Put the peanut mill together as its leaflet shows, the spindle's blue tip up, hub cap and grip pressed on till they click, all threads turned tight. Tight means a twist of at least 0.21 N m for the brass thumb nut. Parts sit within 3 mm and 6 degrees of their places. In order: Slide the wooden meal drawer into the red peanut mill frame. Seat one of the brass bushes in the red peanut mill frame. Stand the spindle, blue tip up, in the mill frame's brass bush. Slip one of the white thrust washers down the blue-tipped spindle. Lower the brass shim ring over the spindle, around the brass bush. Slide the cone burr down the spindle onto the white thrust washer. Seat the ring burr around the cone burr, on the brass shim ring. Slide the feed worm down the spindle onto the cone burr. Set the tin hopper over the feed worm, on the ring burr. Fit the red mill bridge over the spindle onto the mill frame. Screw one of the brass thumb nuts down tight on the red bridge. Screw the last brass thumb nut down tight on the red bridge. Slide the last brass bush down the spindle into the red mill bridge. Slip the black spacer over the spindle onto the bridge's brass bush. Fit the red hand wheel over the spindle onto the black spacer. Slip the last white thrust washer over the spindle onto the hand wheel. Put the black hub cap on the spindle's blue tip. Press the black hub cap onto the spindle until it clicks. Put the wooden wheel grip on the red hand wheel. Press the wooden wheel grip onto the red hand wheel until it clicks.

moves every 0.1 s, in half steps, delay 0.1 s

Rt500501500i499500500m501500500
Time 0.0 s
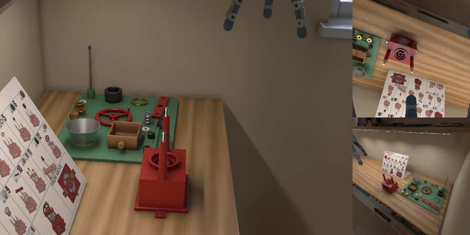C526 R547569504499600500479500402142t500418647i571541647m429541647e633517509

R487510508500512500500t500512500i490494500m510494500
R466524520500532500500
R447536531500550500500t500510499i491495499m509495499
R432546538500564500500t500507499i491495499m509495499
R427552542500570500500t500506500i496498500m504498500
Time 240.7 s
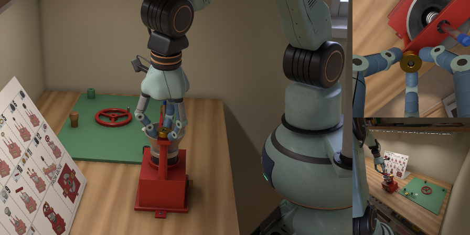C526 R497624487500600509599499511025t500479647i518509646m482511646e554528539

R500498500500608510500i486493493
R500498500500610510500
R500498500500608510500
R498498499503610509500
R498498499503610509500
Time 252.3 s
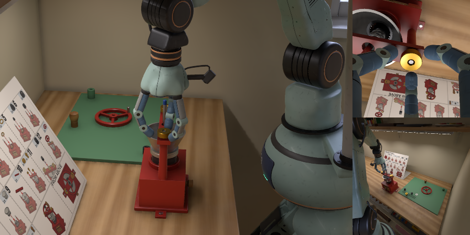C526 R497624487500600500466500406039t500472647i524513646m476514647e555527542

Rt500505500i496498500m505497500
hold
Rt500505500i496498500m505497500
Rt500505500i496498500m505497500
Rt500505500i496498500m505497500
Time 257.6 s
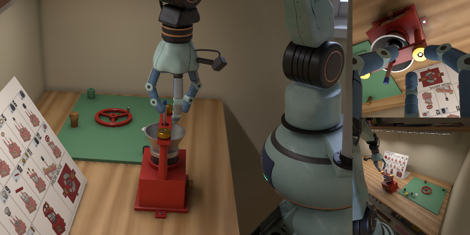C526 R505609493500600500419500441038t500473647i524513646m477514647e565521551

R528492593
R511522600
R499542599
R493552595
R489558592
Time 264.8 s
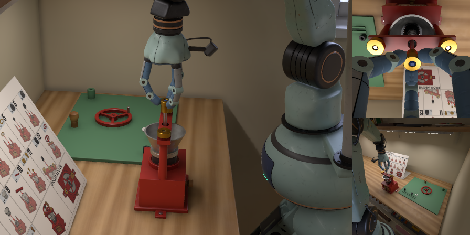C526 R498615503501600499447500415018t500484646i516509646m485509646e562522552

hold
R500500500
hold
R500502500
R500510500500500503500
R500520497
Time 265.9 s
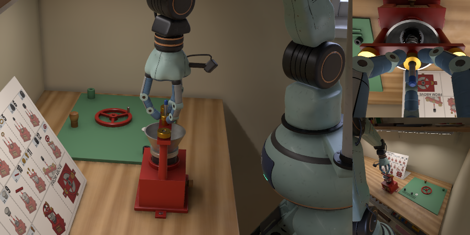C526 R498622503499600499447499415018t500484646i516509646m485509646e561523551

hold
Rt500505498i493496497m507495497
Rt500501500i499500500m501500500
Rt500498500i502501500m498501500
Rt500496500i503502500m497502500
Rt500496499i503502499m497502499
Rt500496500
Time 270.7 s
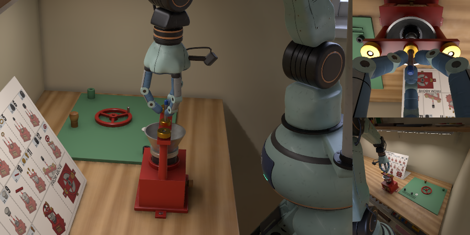C526 R498618502500600500447500415012t500487647i512507647m488507647e562522551

R499472504t500488500i510506500m490506500
R496448512500498500500
R489446541
R481464570500496500500
R474496587500496500500
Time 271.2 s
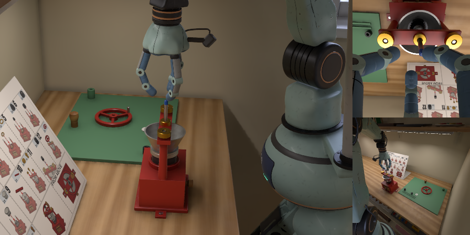C526 R495608511500600500449499414034t500475647i522513647m478513647e566521556

R472526590501496498500
R475550585501496498500
R478564577502496501500
R480574567502496501500
R483580559502496501500
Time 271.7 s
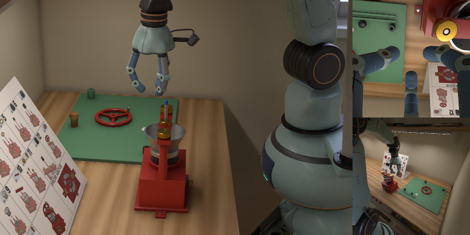C526 R489621533500600499452500412035t500475647i522513647m478513647e563521558

R486586549502496501500
R489590541502496501500
R493594531500496500500
R495588521500496500500
R496566512
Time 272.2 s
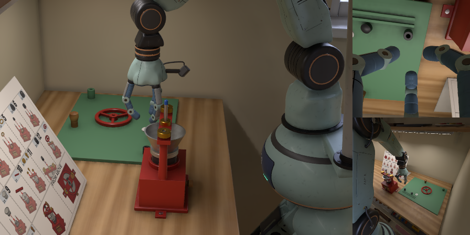C526 R486646543501600500456500410035t500475647i522513647m478513647e550527558

R499546504
R500524500
hold
R500500500
hold
R500504500
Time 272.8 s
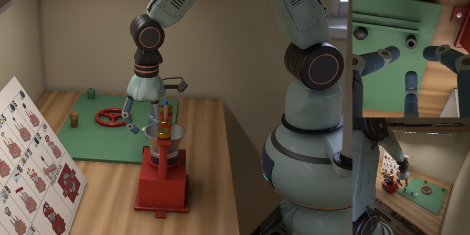C526 R485652544500600500456500410035t500475647i522513647m478513647e546529557

R502518501
R502536501
R500548500
R500552500
R500540500
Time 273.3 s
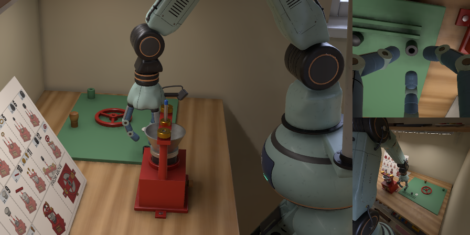C526 R486659544500600500456500410035t500475647i522513647m478513647e542532556

R500526500
R500512500
hold
hold
Rt500505500i495497500m505497500
hold
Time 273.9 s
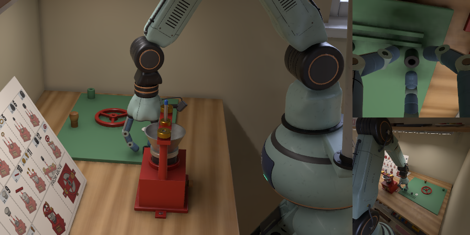C526 R485665544500600500456500410035t500475647i522513647m478513647e538534556

Rt500505500m505497500
Rt500505500i495497500m505497500
Rt500505500i495497500m505497500
Rt500505500i495497500m505497500
Ri497498500m505497500
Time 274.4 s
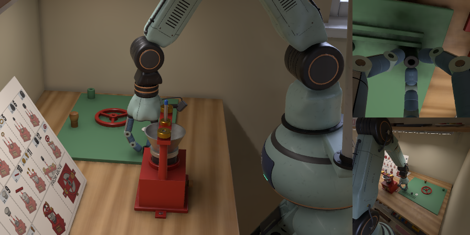C526 R486665544500600500456500410018t500483647i515509647m486508647e538534556

Rt500503498i496497497m505497497
Rt500507496i490494494m509495494
R500502500t500511494i486491491m514492491
R500496500i486492492
R500470500t500511495
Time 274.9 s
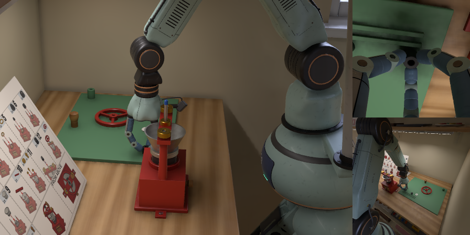C526 R485665544500600500456500410015t500484646i514508646m487507646e538534556

R501440498
R503416492500502500500
R503400485500504500500
R506396477500504500500
R509400470500504500500
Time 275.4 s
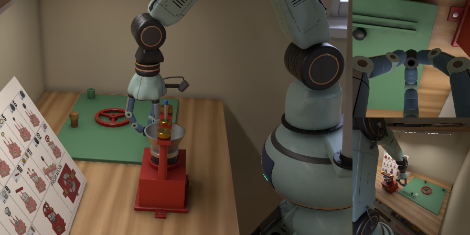C526 R486645541500600500454500411014t500485646i513508646m487507646e553525558

R511404459501504498500
R513408450501504498500
R514416441500504500500
R517422434498504499500
R520428426498504499500
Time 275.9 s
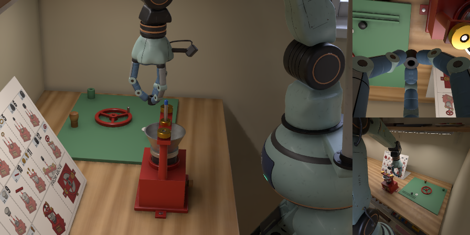C526 R489622530499600501451500413014t500485646i513508646m487507646e563521558

R522436420500506500500i487491493
R523444418
R523456421498504499500
R517470437
R512482455498502499500
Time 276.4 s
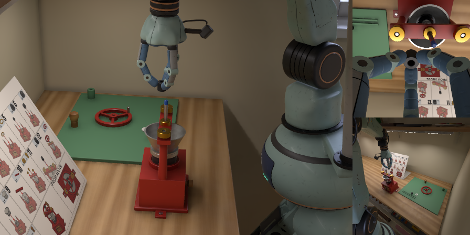C526 R496605509499600501447500415014t500485646i513508646m487507646e566521555

R506492477
hold
hold
hold
R500520500500500497500
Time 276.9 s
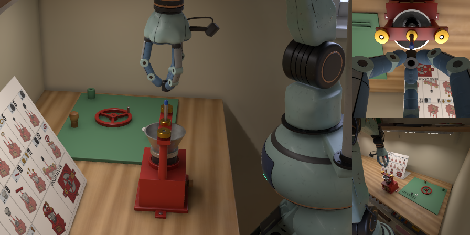C526 R497602503500600500446500416014t500485646i513508646m487507646e565521554

R503536500
R500532500
R500522500
R500532500
R500548500
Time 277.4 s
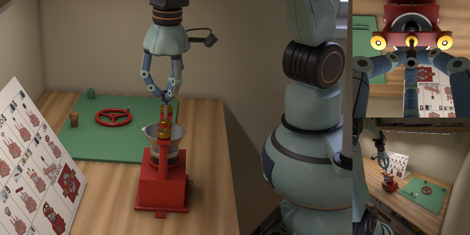C526 R497610502501600500446500416014t500485646i513508646m487507646e563522552

R500552500
R500544500
R500524500
hold
hold
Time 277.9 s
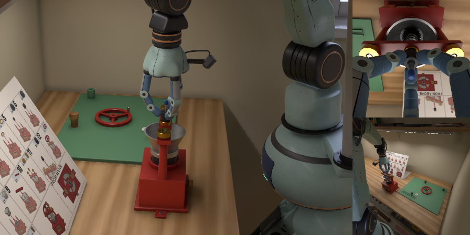C526 R497620502501600500446500416014t500485646i513508646m487507646e560523551

hold
hold
Rt500505498i494495497m507497497
Rt500499500i499500500m501500500
Rt500498500i502501500m498501500
Rt500496500i503502500m496502500
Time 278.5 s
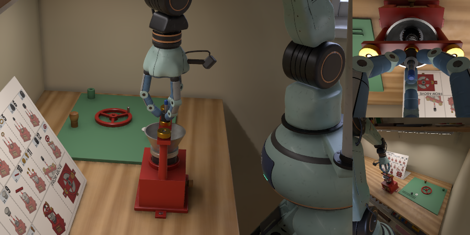C526 R497620502501600500446500416018t500482647i515509647m486508647e561523551

Rt500490499i509505499m490506499
Rt500490500i510505500m490506500
Ri507504500
Rm497502500
R500496500
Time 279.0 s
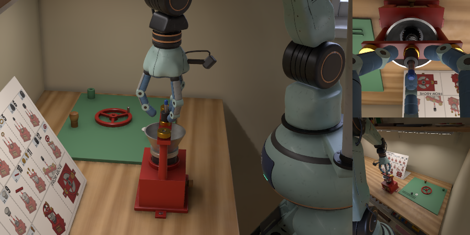C526 R497620502501600500446500416039t500472646i524514647m476514647e561523551

R500486500
R498464503500506500500
R495436511500516500500
R488432531500526500500
R476450559500532500500
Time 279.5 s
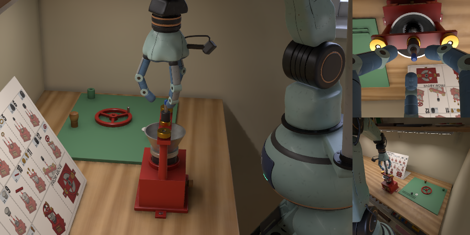C526 R496608506501600499437500422040t500472647i524514647m476514646e564521554

R466476576500534500500
R463502584502536501500
R462520586503536500500
R463530584503536500500
R466536581502534501500
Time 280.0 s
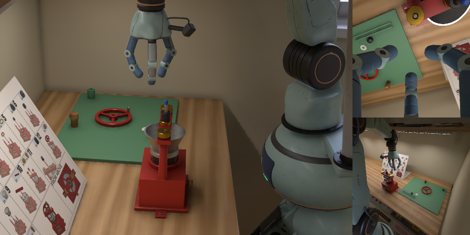C526 R486609528501600499415501448040t500472647i524514647m476514646e563521558

R468540580502534501500
R468544580502536501500
R466546576502536501500
R465548578502536501500
R467548579502536501500
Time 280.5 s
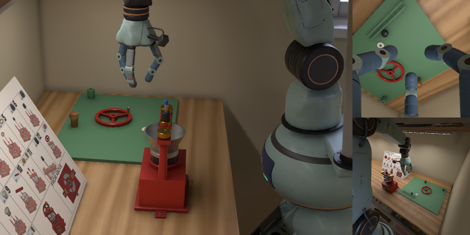C526 R478620548501600499403501475040t500472647i524514647m476514646e558523560

R468550578502536501500
R469552576502536501500
R469552573502536501500
R469552573502536501500
R469554573502534501500
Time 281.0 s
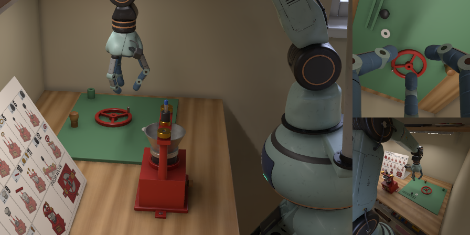C526 R468635571501600499401501513040t500472647i524514647m476514646e543530566

R469554573502534501500
R470554572502534501500
R472552568502534501500
R477546557502530501500
R483534542502522501500
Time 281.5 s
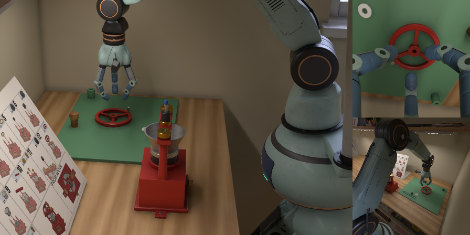C526 R461648589501600500409501541040t500472647i524514647m476514646e533538573

R488518524502512501500
R496508509
hold
hold
hold
R500520500
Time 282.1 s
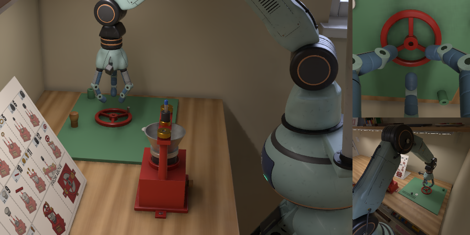C526 R459652593500600500412500548040t500472647i524514647m476514646e529542575

R502542501
R502558501
R503560500
R503546500
R500528500
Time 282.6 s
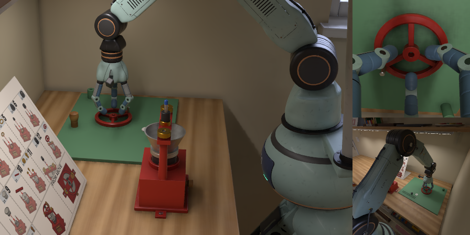C526 R459663593501600500412500548040t500472647i524514647m476514646e525546577

R500514500
R500504500
hold
hold
Rt500505500i496497500m504498500
hold
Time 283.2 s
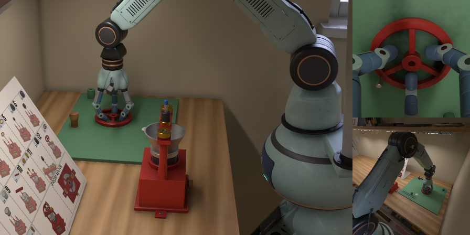C526 R460667593500600500412500548040t500472647i524514647m476514646e523548577

Rt500505500i496497500m504498500
Rt500505500i496498500m504498500
Rt500505500i496498500m504498500
Rt500505500i495498500m504498500
Rt500505500i495498500m504498500
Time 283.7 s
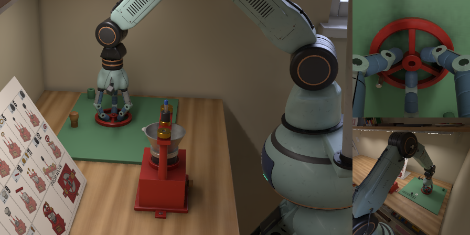C526 R460667593500600500412500548026t500480647i519511647m481511646e523548577

Rt500503499i495497498m504497498
Rt500511494i486492491m514492492
Rt500518489i477486484m523486485
R501496498t500521488i474485482m525485483
R505472486500494500500t500519490i475486484
R511444471500488500500m525486484
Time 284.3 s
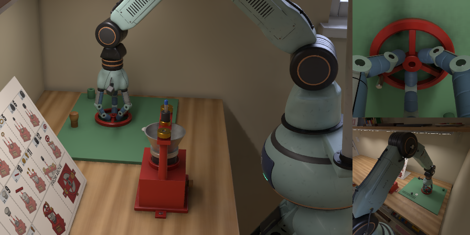C526 R460667593500600500412500547020t500483645i516509646m483509646e524546576

R523426450500482500500i475487484
R531422431500476500500
R534424424500474500500
R535428422498474499500
R534430419498472499500
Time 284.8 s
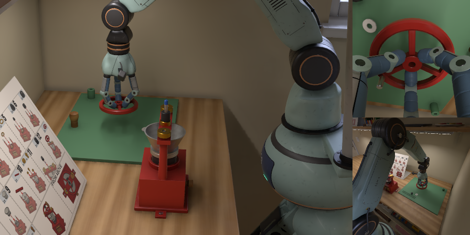C526 R466649579500600501405499531020t500483645i516509646m483509646e536536569

R534432419498474499500
R533432418498474499500m526487483
R534436419500474500500
R535436415500474500500
R536436413498474499500
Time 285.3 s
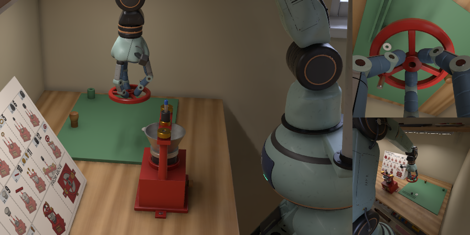C526 R475631556499600500400499506020t500484645i516509646m484510646e551526562

R535438415500474497500
R535438415500474497500
R536440413498474499500
R536444413498476499500i474489484m525485483
R538444410498474499500
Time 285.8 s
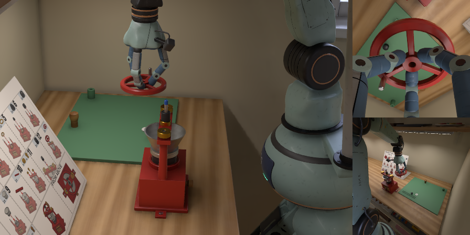C526 R485615533500600501402500482020t500484645i516508646m484510646e562521558

R537448409498474499500
R537456409498474499500
R535468415500476500500
R527490436500482500500
R517510458498488499500
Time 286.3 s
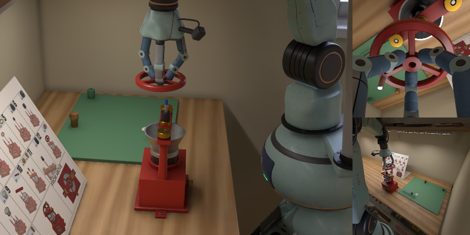C526 R496602508500600501409500459020t500484645i516509646m483510646e566521555

R505510482
R502504494
hold
hold
R502514501500500503500
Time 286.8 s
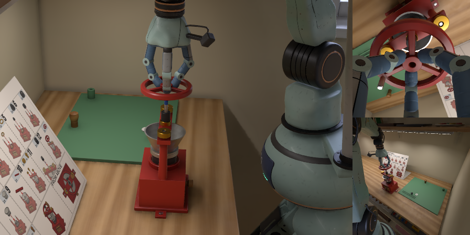C526 R498604502500600500411500454020t500484645i516509646m483510646e565521553

R504528501500502503500
R503526500500502503500
R502516501
R500516500
R500524500i474489484m526486483
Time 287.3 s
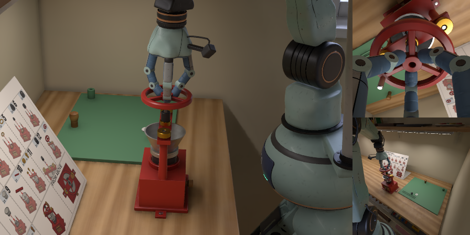C526 R498610502498600501411499455020t500484645i516509646m483509646e565521553

R500528500
R500526500
R500516500
hold
hold
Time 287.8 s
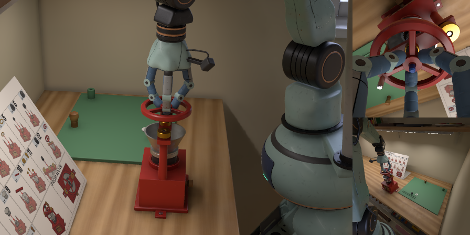C526 R498617502498600501411499455020t500484645i516509646m483510646e563522552

Rt500517491m527487483
R500500500t500513494i480491489m521490488
Rt500505498i493497497m508496497
Rt500499500i501501500m499500500
Rt500497500i502502500m497501500
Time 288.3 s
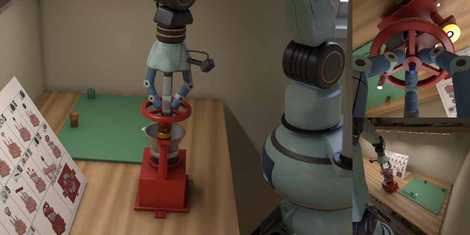C526 R498617502498600501411499455022t500482646i517510646m483510646e563522552

R502498501t500495500i503502500m496502500
Rt500493500i504503500m495503500
R500500500i504502500m497502500
hold
hold
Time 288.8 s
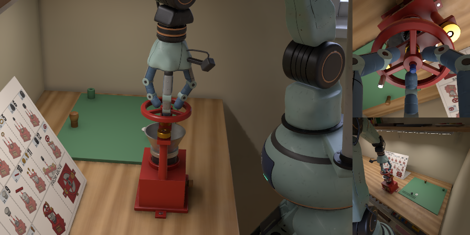C526 R498616502498600501411499455035t500475646i522513646m478513646e563522552

hold
R500490500
R500480500
R500480500
R500484500
R500490500
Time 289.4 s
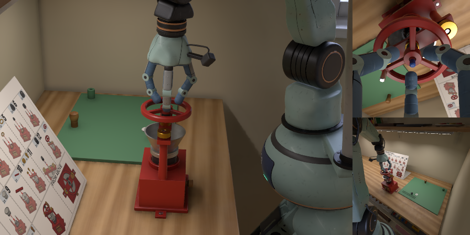C526 R498613502498600501411499455035t500474646i523513646m478513646e564522553

hold
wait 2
Rt500497502i502501501m498501501
Rt500483505i514508504m486508504
Rt500464505i531518505m469518505
Rt500456500i541524500m459524500
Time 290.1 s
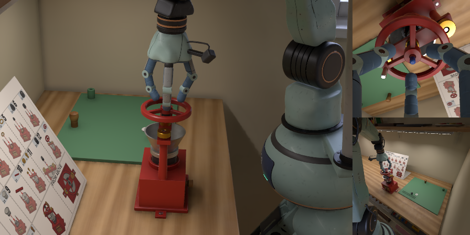C526 R498612502498600501411499455054t500464650i530517649m470517649e564521553

Rt500463496i535520496m465520496
Rt500478495
Rt500490497
hold
hold
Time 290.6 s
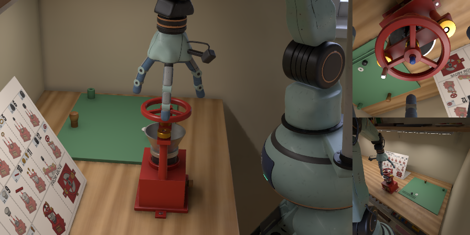C526 R498612502498600501411499455142t500419647i570540647m430540647e564521553

hold
R497476515t500513500i490494499m510495499
R494454533i490494500
R488456562t500511499i491495499m509495499
R483476588t500506499i491495499m509494499
